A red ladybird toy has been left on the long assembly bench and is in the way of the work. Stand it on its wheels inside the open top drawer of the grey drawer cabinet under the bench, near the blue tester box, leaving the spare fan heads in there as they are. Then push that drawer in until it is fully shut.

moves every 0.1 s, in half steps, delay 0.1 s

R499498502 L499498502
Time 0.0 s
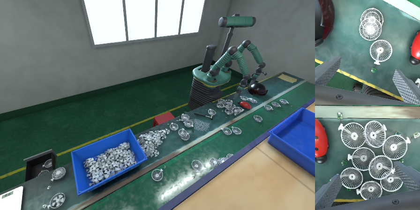C540 R742743580500600500429500430110e699622619 L814736641500600500429500429110e769622687

R512504505
R533512508500502500500
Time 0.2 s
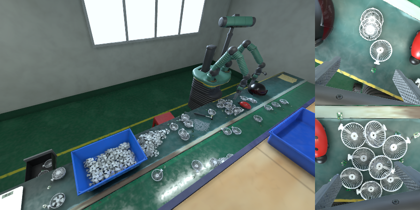C540 R742743580500600500429500430110e699622619 L814736641500600500429500429110e769622687

R559522512500504500500
R582532513500504500500
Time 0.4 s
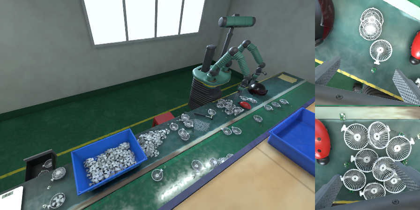C540 R746745581500600500428500430110e702623618 L814736641500600500429500429110e769623687

R593538515498504499500
R595540516498506499500
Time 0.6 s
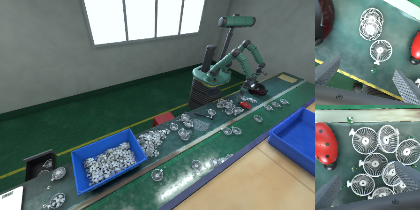C540 R756749582499600500427500431110e708626616 L814736641500600500429500429110e769623687

R595538519498506499500
R596538518500506497500
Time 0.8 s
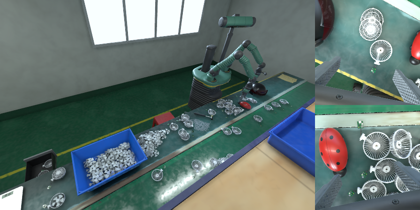C540 R766754584499600500426499433110e715631614 L814736641500600500429500429110e769622687

R595538516500504497500
R592538517500504497500
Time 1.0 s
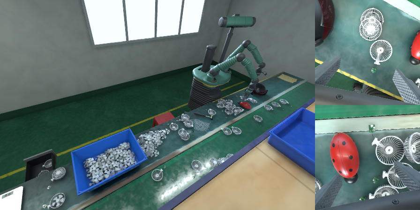C540 R776758586499600500424499435110e723637613 L814736641500600500429500429110e769622687

R578532515500504497500
R557522510500504497500
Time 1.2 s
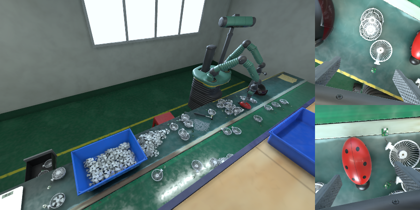C540 R786763588499600500424499436110e730643613 L814736641500600500429500429110e769622687

R533510505
R511502502
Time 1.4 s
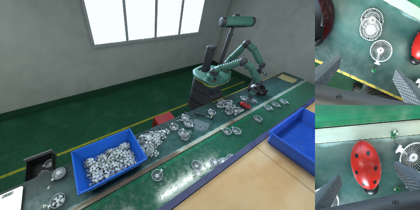C540 R791765588499600500423500437110e734648613 L814736641500600500429500429110e769622687

hold
L497496500
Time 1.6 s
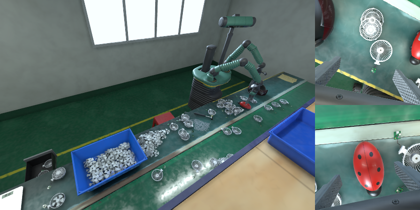C540 R792765589500600500423500437110e735649613 L814736641500600500429500429110e769622687

hold
hold
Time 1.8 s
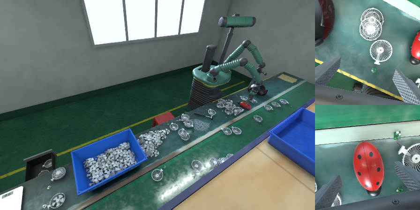C540 R792765588500600500423500437110e735649613 L814736641500600500429500429110e769622687

hold
R496494499
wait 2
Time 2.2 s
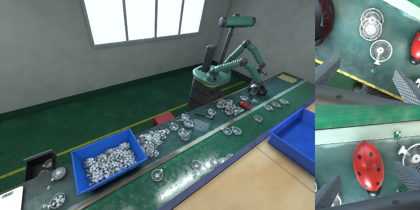C540 R792765588500600500423500437110e735649613 L814736641500600500429500429110e769622687

hold
R505518491
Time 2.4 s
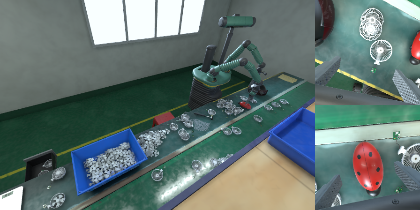C540 R792765588500600500423500437110e735648613 L814736641500600500429500429110e769622687

R513540482500502500496
R516552479
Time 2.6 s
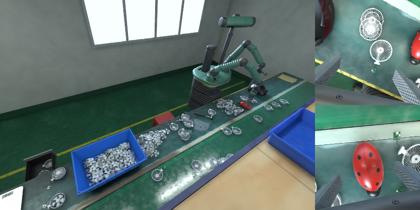C540 R792766588500600500423500437110e735650613 L814736642500600500429500429110e769622687

R512554484498502499495
R505548491
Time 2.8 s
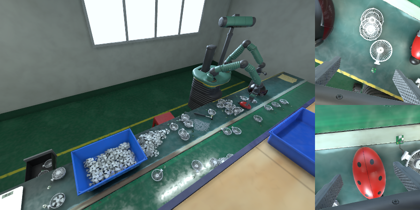C540 R794772585499600501422500437106e738655611 L814736641500600500429500429110e769622687

R498540499
R497522500
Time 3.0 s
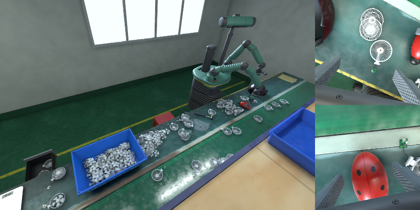C540 R795778584500600500422500438101e740659610 L814736641500600500429500429110e769622687

hold
hold
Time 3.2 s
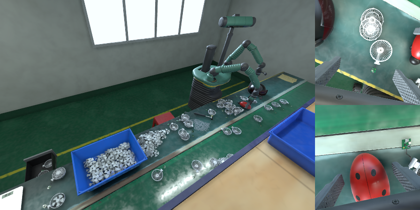C540 R795781584500600500422500438101e741661609 L814736641500600500429500429110e769622687

R499496502500500500470
hold
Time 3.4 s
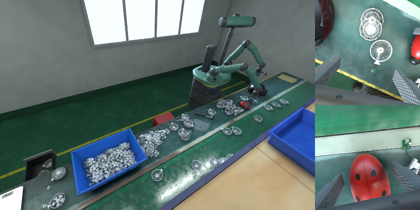C540 R795781584500600500422500438101e741661609 L814736641500600500429500429110e769622687

R499498502
hold
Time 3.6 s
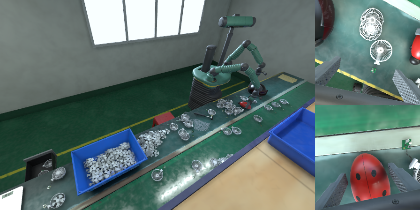C540 R795781584500600500422500438078e741661609 L814736641500600500429500429110e769622687

R497498500500500500494
hold
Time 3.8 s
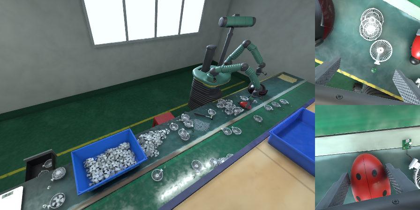C540 R795781584500600500422500438075e741661609 L814736641500600500429500429110e769622687

hold
R497474500
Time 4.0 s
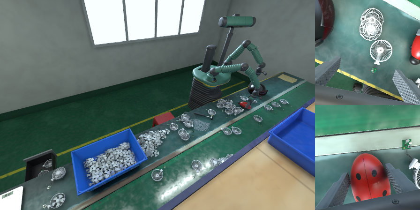C540 R795781584500600500422500438075e741661609 L814736641500600500429500429110e769622687

R496444502
R491410508
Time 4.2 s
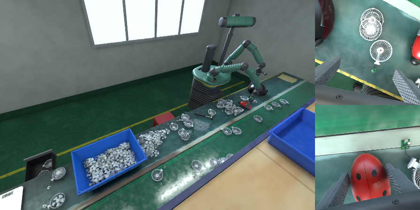C540 R795778584500600500422500438075e741660610 L814736641500600500429500429110e769622687

R479392518500498500500
R450398539500486500500
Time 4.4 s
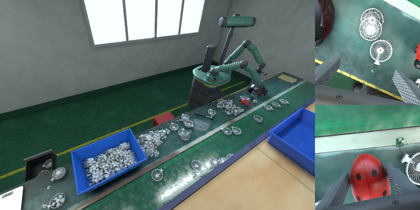C540 R794768585500600500422500438075e738654611 L814736641500600500429500429110e769622687

R423420560502474501500
R403448575502468501500
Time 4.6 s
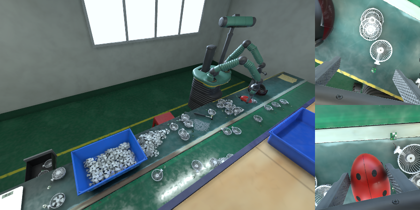C540 R790760588501600499424500435075e732645614 L814736641500600500429500429110e769622687

R395468581500468503500
R399478579500470503500
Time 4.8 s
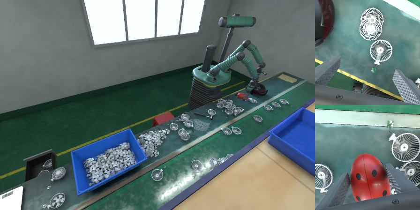C540 R778754598501600499435500424075e724635618 L814736641500600500429500429110e769622687

R408480571502472501500
R427484556503478503500
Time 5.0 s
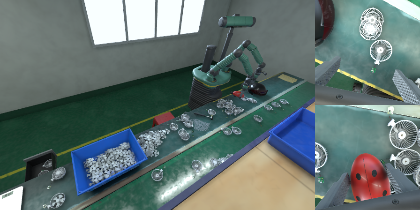C540 R768752606501600499443500418075e717629623 L814736641500600500429500429110e769622687

R450490539503486503500
R474494520
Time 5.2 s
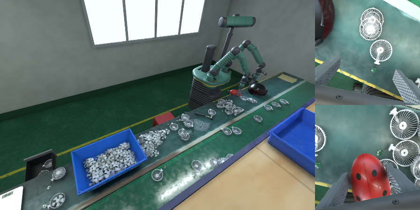C540 R762751610501600499448500415075e711625626 L814736642500600500429500429110e769623687

hold
R497498500500498500500
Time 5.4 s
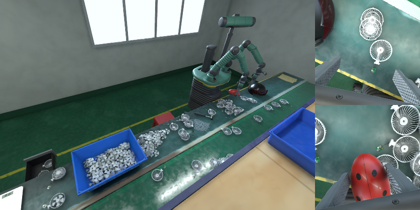C540 R759750613500600500450500413075e709624627 L814736641500600500429500429110e769623687

R500498500
hold
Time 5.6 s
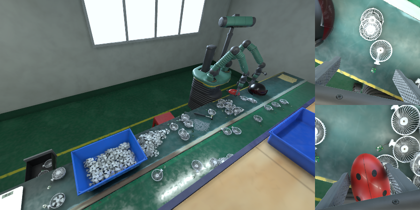C540 R759751613500600500451500413075e709624627 L814736641500600500429500429110e769623687

B497499500
B492498499
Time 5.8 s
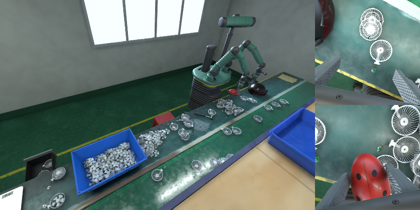C540 R759751613500600500451500413075e709624627 L814736641500600500429500429110e769623687

B486497498
B481495497
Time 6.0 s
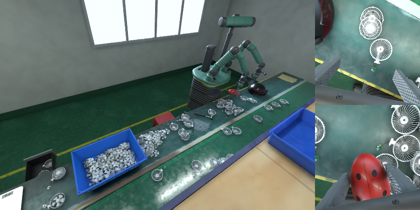C540 R758751614500600500451500413075e707624628 L812736642500600500429500430110e768623688

B475493496
B470492495
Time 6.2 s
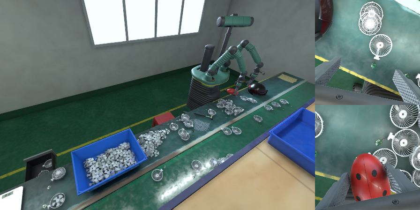C540 R753751616500600500451500413075e703624630 L808736644500600500429500430110e764622690

B464491494
B459490493
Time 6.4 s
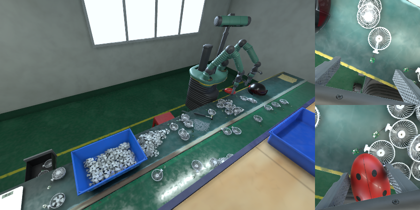C540 R746751619500600500450500413075e697624633 L801736647500600500428500431110e758622693

B455489492
B451488492
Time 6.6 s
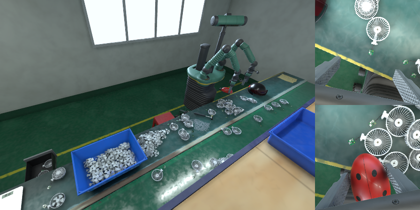C540 R737751623500600500449500414075e689624638 L793736651500600500427500431110e751622697

B447487492
B443486491
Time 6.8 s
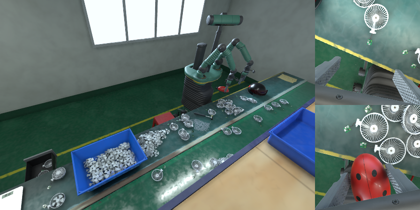C540 R727751629500600500448500415075e679624644 L783736656500600500426500432110e742622702

B440485490
B437484489
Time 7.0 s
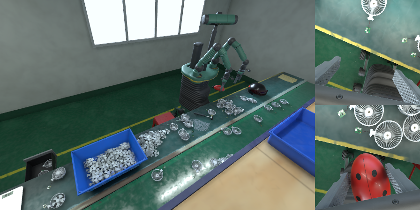C540 R715751635500600500447500415075e668624650 L771736661500600500425500433110e731622708

B434484489
B432483489
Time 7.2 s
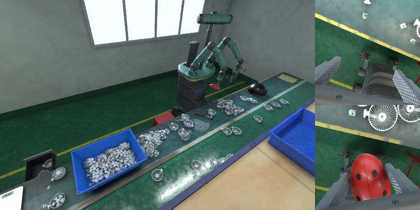C540 R702751643501600500445500416075e655624658 L758736668500600500424500435110e719622715

R496496502 B430483489
B429483489
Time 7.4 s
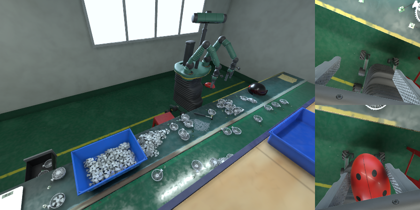C540 R687751651501600500444500417075e641624667 L744736675500600500423500436110e707622722

B429483488
B429482488
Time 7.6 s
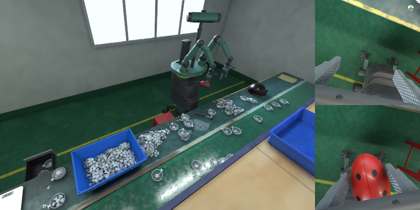C540 R673751660501600500442500418075e627624677 L730736683500600500422500437110e694622731

B429482488
B429482489
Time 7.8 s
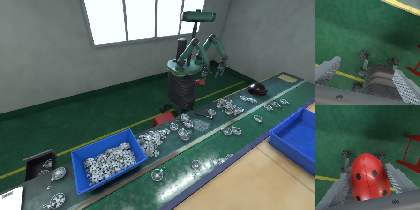C540 R659751668501600500441500419075e614624686 L717736690500600500421500439110e681623739

B431483489
B432484489
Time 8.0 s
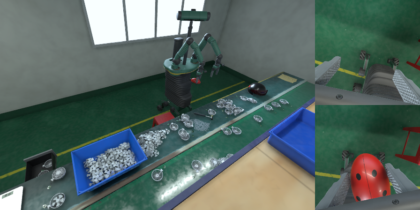C540 R645751677501600500440500420075e600624696 L703736698500600500420500440110e668623748

B434484489
B437484489
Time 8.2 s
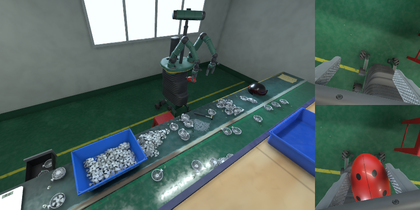C540 R632751686501600500438500421075e587624706 L690736706500600500419500441110e656623756

B440485490
B443486491
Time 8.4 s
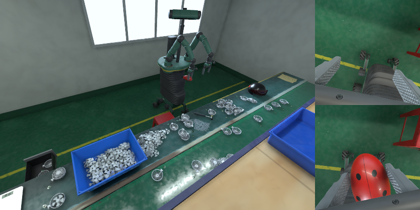C540 R622751693501600500437500422075e575624715 L681736712500600500418500442110e645623764

B447487492
B451488492
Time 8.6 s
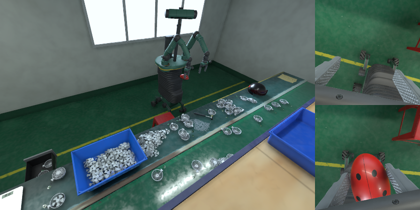C540 R609751702501600500436500423075e564624724 L668736720500600500417500444110e635623772

B455489492
B460490493
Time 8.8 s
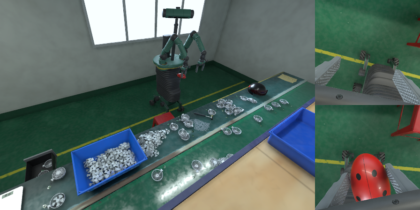C540 R600751709501600500435500424075e555624731 L659736727500600500417500445110e626623779

B465491494
B470492495
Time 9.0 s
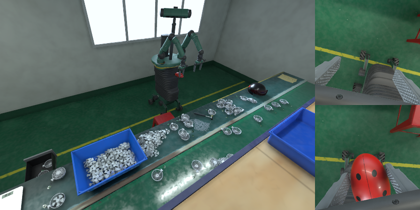C540 R592751715501600500434500425075e548624737 L652736731500600500416500446110e619623784

B475493496
B480495497
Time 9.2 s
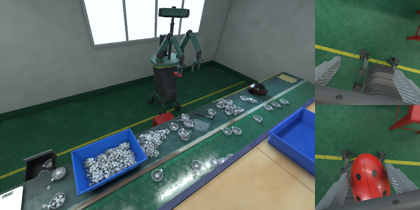C540 R588751718501600500434500425075e542624742 L648736734500600500416500446110e614623788

B486497498
B492498499
